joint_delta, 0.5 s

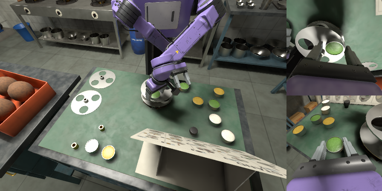R joints 107 -12 49 111 2 86 109, 442 117 43, 82 29 -50, 33 -94 0, 54. L joints 106 -8 52 50 -11 -89 -77, 556 -56 101, -17 -12 -98, 57 -82 0, 72. Torso joints 691. Camera 979 -84 613, -63 -4 -78, -1 100 -5

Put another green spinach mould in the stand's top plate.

R543500550508573559464490 L530538506504502463491500
